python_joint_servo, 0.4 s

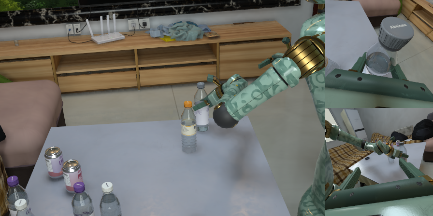R joints 19 40 -9 126 -84 65 -85, 466 -110 268, 14 99 -7, 99 -14 -7, 110. L joints 71 31 -74 107 26 -100 -66, 673 145 139, 79 15 -59, 18 -98 -1, 60. Torso joints 28. Camera -310 1484 991, 59 -66 -46, -76 -65 -5
right.servo_j([0.332, 0.692, -0.148, 2.204, -1.471, 1.135, -1.476])
right.gripper.move(0.110)
left.servo_j([1.247, 0.535, -1.299, 1.862, 0.450, -1.743, -1.152])
left.gripper.move(0.060)
torso.move(0.028)

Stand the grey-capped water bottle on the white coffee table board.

right.servo_j([0.331, 0.691, -0.148, 2.204, -1.471, 1.135, -1.476])
left.servo_j([1.243, 0.533, -1.304, 1.851, 0.438, -1.732, -1.148])
left.gripper.move(0.055)
